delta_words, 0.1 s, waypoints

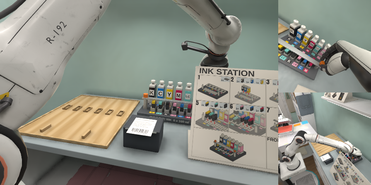R 275 222 741, -2 100 1, 28 -1 96, 11, tips 22 49 177, 34 85 179, 9 79 177, -15 61 79, -31 59 72. Base. Camera 347, 1 28 96, 100 -2 0

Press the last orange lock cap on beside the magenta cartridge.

R left 1 down 13 close 11t502510497i499493498m500497498r500501500l501500500 B500500500
